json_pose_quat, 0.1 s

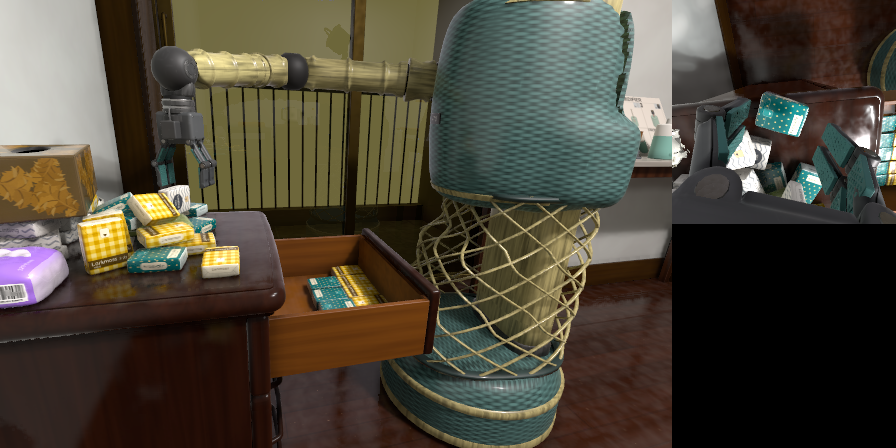R 822 126 730, -1 0 -100, -97 24 1, 85. Base. Camera 580 924 872, -12 -95 -29, -99 12 3
{"arm": {"position": [0.822, 0.126, 0.730], "rotation": [0.004, 0.616, -0.788, -0.001], "gripper": 0.085}, "base": [0.000, 0.000, 0.000]}

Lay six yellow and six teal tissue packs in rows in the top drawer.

{"arm": {"position": [0.824, 0.126, 0.721], "rotation": [0.000, 0.616, -0.787, 0.002]}}
